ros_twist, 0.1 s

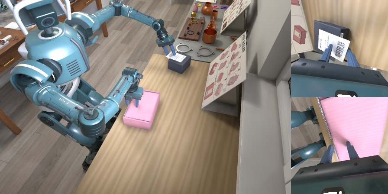R 375 -34 78, -7 1 -100, 100 -6 -7, 43. L 516 435 82, 45 -19 -87, -80 35 -49, 44. Base. Camera 637 -658 862, -19 65 -74, 97 23 -5

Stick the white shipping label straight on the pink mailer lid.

right_twist: {linear: {x: 0.000, y: 0.000, z: 0.000}, angular: {x: 0.00, y: 0.00, z: 0.00}}
right_gripper: {position: 0.044}
left_twist: {linear: {x: 0.023, y: -0.008, z: 0.043}, angular: {x: 0.00, y: 0.00, z: 0.04}}
left_gripper: {position: 0.044}
cmd_vel: {linear: {x: 0.000, y: 0.000}, angular: {z: 0.00}}
